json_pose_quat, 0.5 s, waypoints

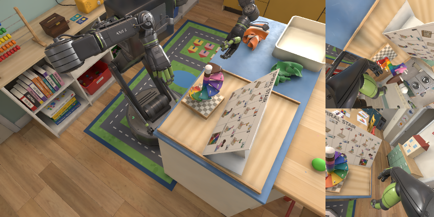R 339 -154 1073, 1 0 -100, 97 -22 1, 63, tips 15 8 124, 24 86 126, 6 86 125, -10 40 66, -22 39 59. L 392 196 1004, 4 -100 0, 0 0 100, 37, tips 15 -21 125, 23 -73 126, 6 -72 126, -10 -40 66, -21 -39 59. Base. Camera 786 -518 1713, -43 33 -84, 67 74 -6
{"right": {"position": [0.339, -0.154, 1.073], "rotation": [0.001, 0.782, 0.623, 0.004], "gripper": 0.063, "thumb": [0.015, 0.008, 0.124], "index": [0.024, 0.086, 0.126], "middle": [0.006, 0.086, 0.125], "ring": [-0.010, 0.040, 0.066], "little": [-0.022, 0.039, 0.059]}, "left": {"position": [0.392, 0.196, 1.004], "rotation": [0.706, 0.708, 0.014, 0.015], "gripper": 0.037, "thumb": [0.015, -0.021, 0.125], "index": [0.023, -0.073, 0.126], "middle": [0.006, -0.072, 0.126], "ring": [-0.010, -0.040, 0.066], "little": [-0.021, -0.039, 0.059]}, "base": [0.000, 0.000, 0.000]}

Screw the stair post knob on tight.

{"right": {"position": [0.337, -0.158, 1.073], "rotation": [0.001, 0.781, 0.624, 0.000], "middle": [0.005, 0.086, 0.126], "ring": [-0.010, 0.040, 0.065], "little": [-0.022, 0.040, 0.059]}, "left": {"position": [0.392, 0.197, 1.005], "rotation": [0.707, 0.707, 0.014, 0.014], "ring": [-0.010, -0.040, 0.065], "little": [-0.022, -0.039, 0.060]}}
